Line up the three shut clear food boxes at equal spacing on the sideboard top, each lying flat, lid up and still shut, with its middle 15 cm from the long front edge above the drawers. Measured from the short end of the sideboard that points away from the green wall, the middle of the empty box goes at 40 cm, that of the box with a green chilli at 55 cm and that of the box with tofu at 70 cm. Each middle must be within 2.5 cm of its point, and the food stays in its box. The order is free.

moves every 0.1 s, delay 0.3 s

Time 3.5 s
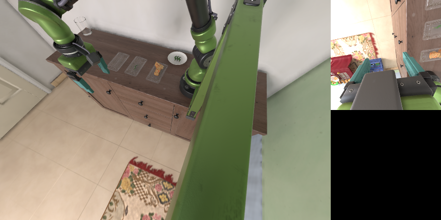C563 R434586326500600500537500593094e507507344

hold
R499502507500505500500
R497505519500513500500
R496507529500518500500
R496508534500519500500
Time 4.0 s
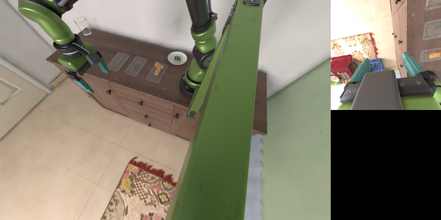C563 R434586327500600500540500592094e507507344

R495509537500519500500
R495510538500519500500
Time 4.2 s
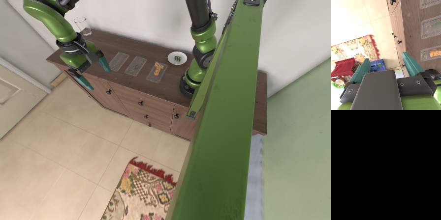C563 R433588333500600500552500586094e506507346

R495510538500519500500
R494509538500519500500
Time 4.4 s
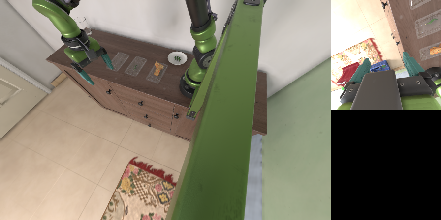C563 R432590341500600500563500577094e506507347

R494509538500518500500
R495509538500518500500
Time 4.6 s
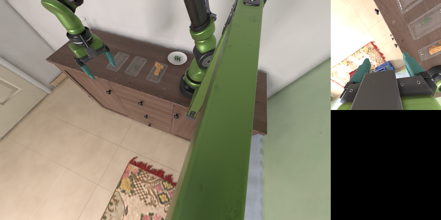C563 R431592349500600500574500568094e504508349

R495509537501519500500
R495509537501519500500
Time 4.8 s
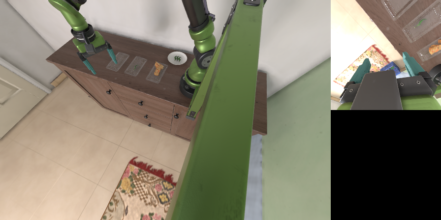C563 R430594358500600500582500557094e502509351

R495509538500519500500
R495510538500519500500
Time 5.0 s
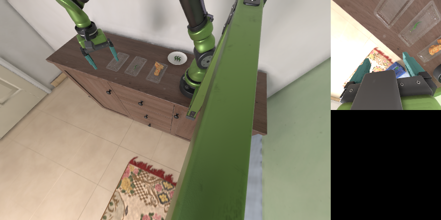C563 R429596366500600500590500544094e500510353

R494509537500519500500
R494509537500519501500
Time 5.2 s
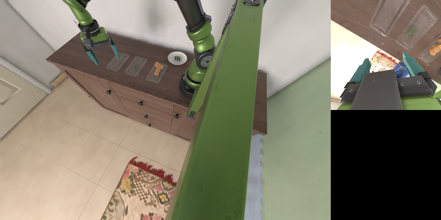C563 R428598374501600500595500531094e498512355

R495511537500518501500
R495513536501518500500
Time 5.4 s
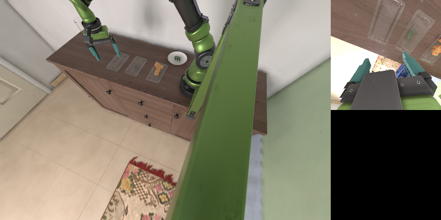C563 R427600382501600500599499517094e495514358

R496519531501519500500
R497526524500519500500
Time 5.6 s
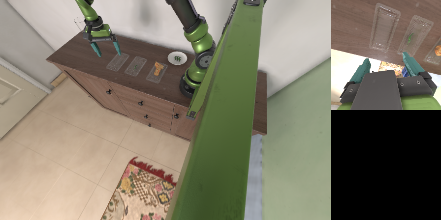C563 R425602390500600500600500503094e492517360

R498526515500519500500
R499521507500519500500
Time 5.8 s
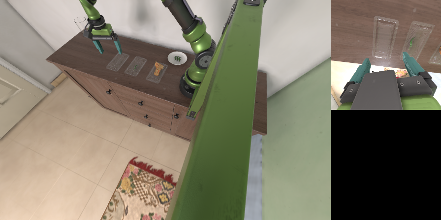C563 R425606397500600500599500489094e489520363

R499513501500514501500
R500505500
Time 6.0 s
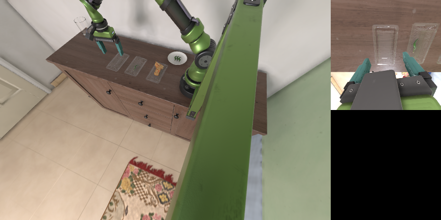C563 R424612401501600500597499475094e485524365

hold
hold
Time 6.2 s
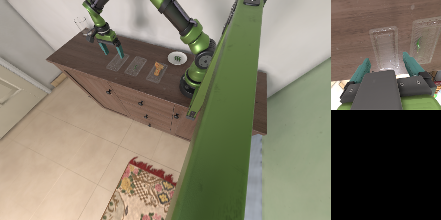C563 R424615401500600500593500464094e484525364

R500501500
R501507500
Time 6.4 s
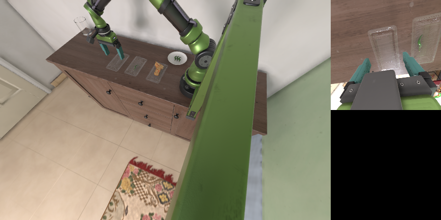C563 R424615401500600500593500463094e484525364

R502513501
R502515501
R502513501
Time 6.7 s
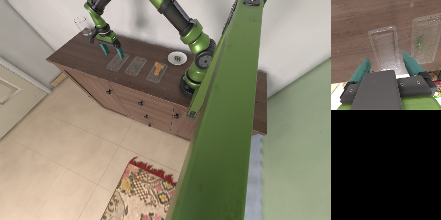C563 R424615401500600500593500463094e484525364

R501512500500501500500
R500512500
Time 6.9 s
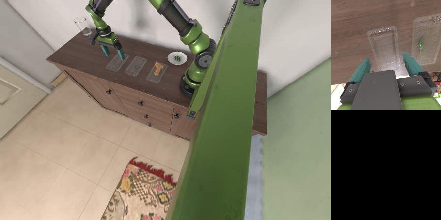C563 R425619401500600500593500463094e483526365

R500512500
R500512500
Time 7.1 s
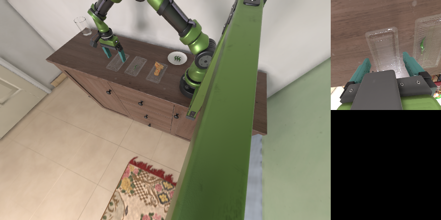C563 R425621402500600500593500463094e483527365

R500511500
R500509500500500500491
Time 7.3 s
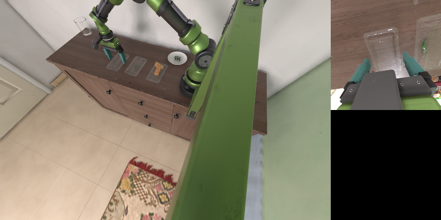C563 R425624401500600500593500462094e482528365

R500506500
hold
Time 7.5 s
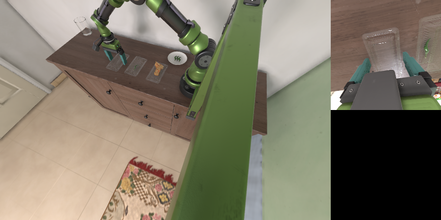C563 R425627401500600500593500462094e481529366

hold
R500500500
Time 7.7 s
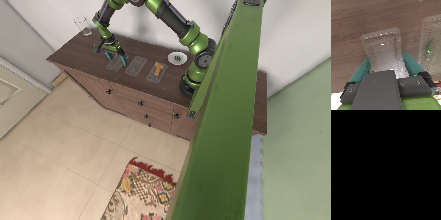C563 R425628401500600500593500462094e480530366

R500500500500500500497
hold
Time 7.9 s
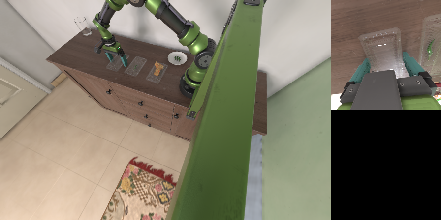C563 R425629401500600500593500462086e480530366

hold
R500500500500499500496
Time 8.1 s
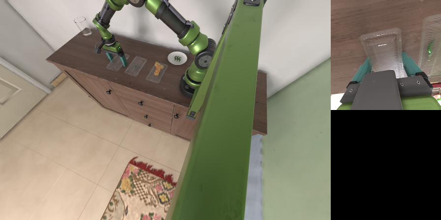C563 R425629401500600500593500462086e480530366

R500500500500499500508
R500500500500500500500
hold
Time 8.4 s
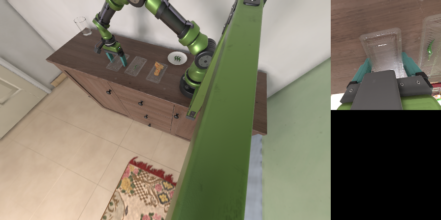C563 R425629401500600500593500462085e480530366

R499499501
R494495503
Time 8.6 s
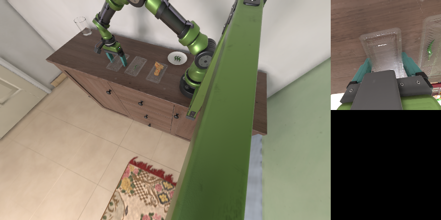C563 R425629401500600500593500463085e480530366

R487491506
R476493511
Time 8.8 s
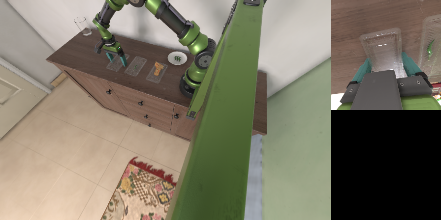C563 R425629401500600500593500463085e480530366

R467497515
R464500517
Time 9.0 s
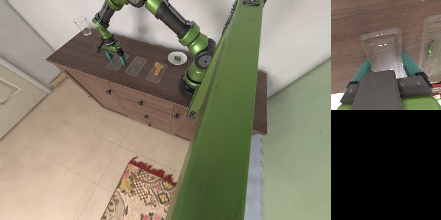C563 R423627402500600500593500463086e479531366

R466501516
R474504512
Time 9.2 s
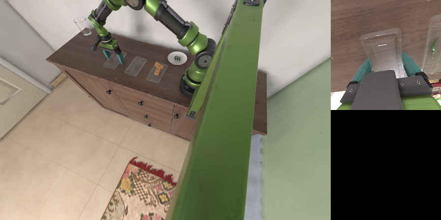C563 R417626405500600500593500463086e476538369

R483506507
R492506504
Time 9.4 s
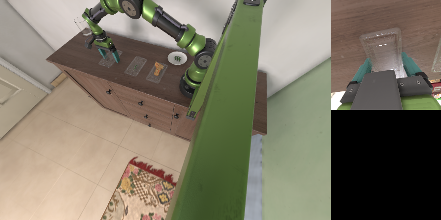C563 R410626409501600499593499463086e473547373

R497505502
hold
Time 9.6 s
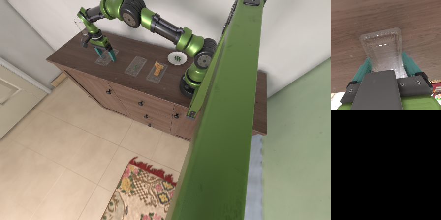C563 R405627411500600499593499463086e471553375

hold
hold
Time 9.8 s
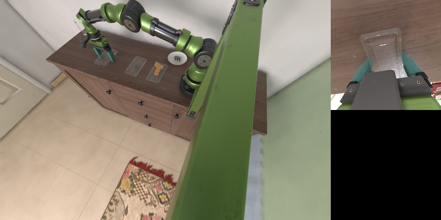C563 R404629412500600500593500463086e471554376

R500500500500500500510
hold
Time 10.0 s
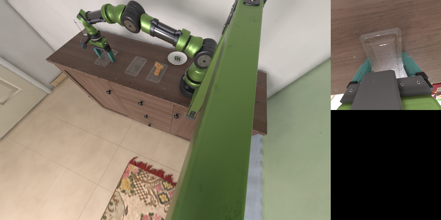C563 R403629412500600500593500463086e471555376

hold
hold
R500496500
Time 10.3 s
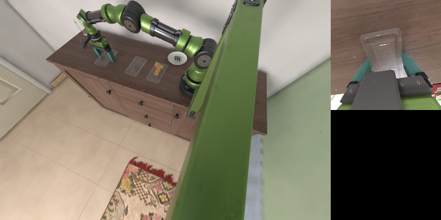C563 R403629412500600500593500463093e471555376

R500488500
R500478500
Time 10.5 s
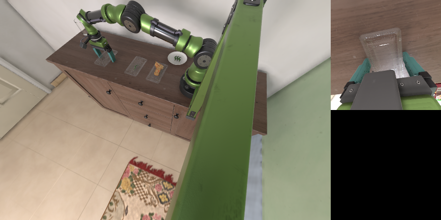C563 R403629412500600500593500463094e471555376

R500471499
R505467498
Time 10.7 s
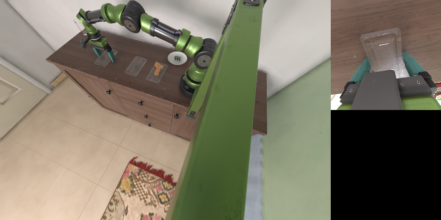C563 R403627412500600500593500463094e471554376

R514464495
R524469490
